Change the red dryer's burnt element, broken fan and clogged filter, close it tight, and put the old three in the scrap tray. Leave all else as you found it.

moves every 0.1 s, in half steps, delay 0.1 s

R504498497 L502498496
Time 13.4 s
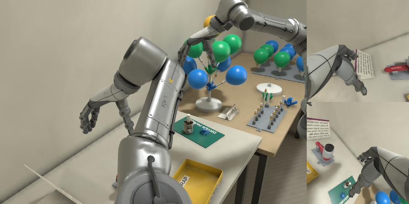C528 R536590495500600500404500527104t509490633i525612635m507613635r489613631e642573499 L466600405500600500596500473104t509510633i525388635m506387635r489387631e495578312

R504494497e495502505 L502494496
R502482498e495490505 L502482498e499486504
R502468498e494474503 L502466498e499470504
R504456497e489476511 L502454496e501460504
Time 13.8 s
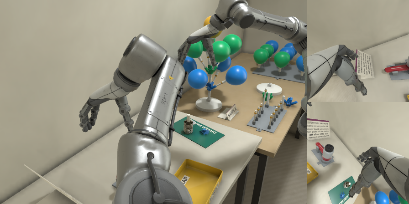C528 R536587495500600499404500527104t509490633i525612635m507613635r489613631e642572499 L466597405500600500596500473104t509510633i525388635m506387635r489387631e495576312

R504444497e466504530 L502444496e501454504
R502448498e475488521 L502448498e501458504
R502458500e491468507 L500456498e499460504
R504458497e498462502 L501458496e500460502
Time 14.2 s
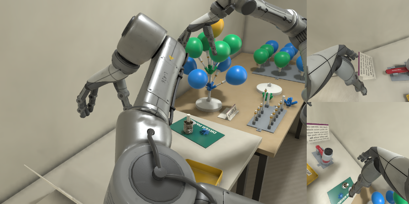C528 R536576495500600499404500527104t509490633i525612635m507613635r489613631e639565502 L466585405500600500596500473104t509510633i525388635m506387635r489387631e495564313

R505456495e493466505 L503456494e500460502
R504458497e498460502 L502456496e499460504
R504458499e500458500 L502458498e499460504
R504464499e511444489 L502464498e498464504
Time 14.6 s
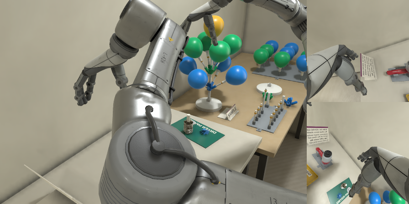C528 R536566495500600500404500527104t509490633i525612635m507613635r489613631e639555502 L466576405500600500596500473104t509510633i525388635m506387635r489387631e495555313

R504476497e520438482 L502476496e498474502
hold
hold
hold
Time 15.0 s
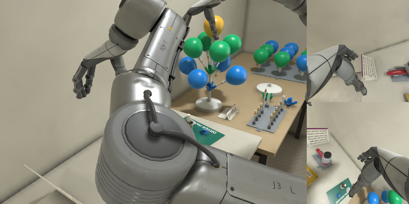C528 R536563495500600500404500527104t509490633i525612635m507613635r489613631e642546499 L467573405500600500596500473104t509510633i525388635m506387635r489387631e494551312

L500496500
hold
B500499497
B499495487
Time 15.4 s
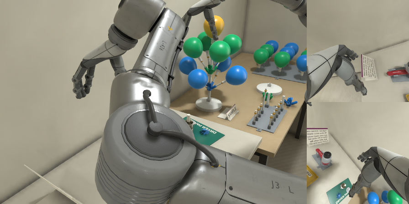C528 R536564495500600499404500527104t509490633i525612635m507613635r489613631e642547499 L466573405500600500596500473104t509510633i525388635m506387635r489387631e495551312

B497489471
B496482455
B495478442
B494475435
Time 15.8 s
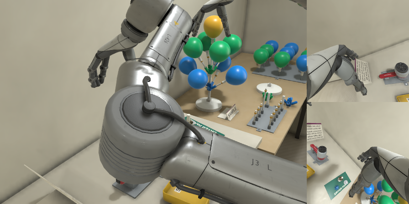C528 R558563510500600500408500539104t509490633i525612635m507613635r489613631e664546501 L477573430500600500592500461104t509510633i525388635m506387635r489387631e494551335

B493474433
B493476437
B494479444
B496484457
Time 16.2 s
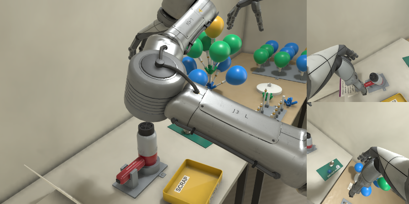C528 R591564528499600499416500554104t509490633i525612635m507613635r489613631e690546501 L498573462500600499584500446104t509510633i525388635m507387635r489387631e497551361

B498490473
hold
hold
hold
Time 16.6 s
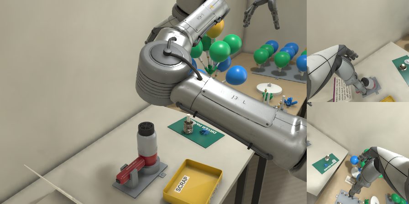C528 R604564533499600499419500559104t509490633i525612635m507613635r489613631e705547499 L507573473500600499581500441104t509510633i525388635m506387635r489387631e500551376

hold
hold
hold
hold
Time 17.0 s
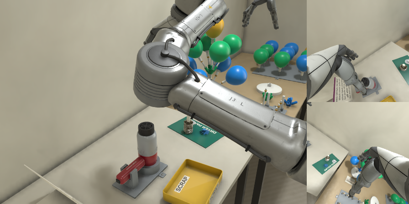C528 R604564532500600500419500559104t509490633i525612635m507613635r489613631e705546499 L507573473500600500581500441104t509510633i525388635m506387635r489387631e500551376

hold
hold
hold
hold
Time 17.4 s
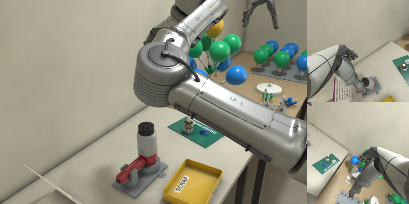C528 R604564532500600500419500559104t509490633i525612635m507613635r489613631e705547499 L506573473500600500581500441104t509510633i525388635m506387635r489387631e500551376

Li498500500m499510500r500504501
Li495500500m498537491r499525499
Li493500500m499558467r499561478
Li494500500m501550450r500563450
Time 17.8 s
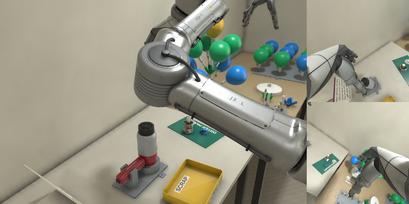C528 R604564532500600500419500559104t509490633i525612635m507613635r489613631e705547499 L507573473500600500581500441093t509510633i521388635m505414631r488404632e500551376

Lm501526460r502538445
Lm501507482r502510463
Lm501502493r501501489
Lm500501495r500500496
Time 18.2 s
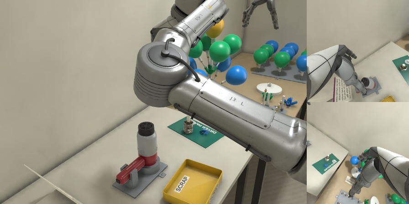C528 R604564532500600500419500559104t509490633i525612635m507613635r489613631e705547499 L507573473500600500581500441074t509510633i517388634m506453585r489457574e500551376

hold
Lm500500498
Rr500495501
Rr499471498
Ri501500500r499437474
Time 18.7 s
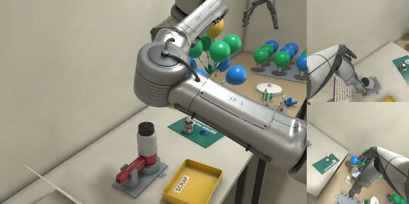C528 R604564532500600500419500559104t509490633i525612635m507613635r489610632e705547499 L507573473500600500581500441073t509510633i517388634m507453580r489457572e500551376

Rr501439447
Rr505467447
Rr502494469
Rr500498491
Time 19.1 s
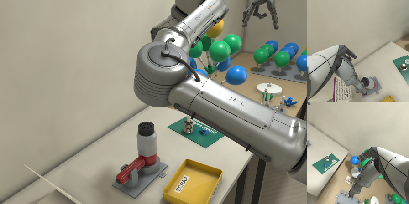C528 R604564532500600500419500559104t509490633i526612635m507613635r490544584e705547499 L507573473500600500581500441073t509510633i517388634m507453580r489457572e500551376

Rr500499495
hold
hold
R488506486500496500500t501504501i500498501m500498500e474554547 L492510483509498495500t500496500i499507501
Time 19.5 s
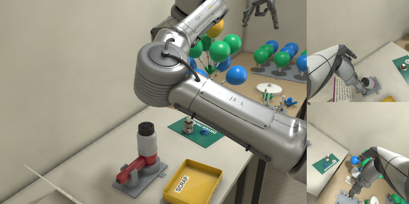C528 R604564532500600500419500559104t509490633i526612635m507613635r489543572e705547499 L507573473500600500581500441073t509510633i517388634m507453580r489457572e500551376

R469516476500492500500t501507501i500494501m500494500e443594583 L482522467519496492500t501493501
R444526463500486500500t502510500i500491500m500491500 L469534456526492487500
R426532450500482500500t502510500i500492499m500490500 L466540449528492483500t500488502i500513502m500500499r500500498
R417534443500478500500t501508500m500490500 L467542443530492484500t500499500i500501500m501500500r500500499
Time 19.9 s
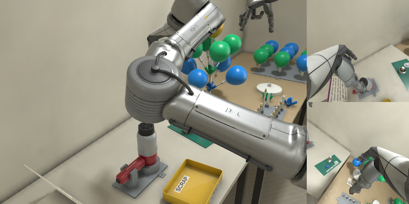C528 R597567529499600499416500554092t510497634i526605637m506607635r489543571e696561511 L504577468505599512583502444064t510504634i516395635m507453580r489457572e494558367

R417536441500478500500t501503500i500499499m500495500 L471542444532492484500t500495501i501505501m500500499
R417538441500478500500t500502500i500496500m500496500 L473542446532492484500t499504499i500494499m500500501r500500501
R417538443500478500500t500505500 L470542448532492484500
R416538445500478500500t501516500i500491501m500493500r500500498 L470544450532492484500
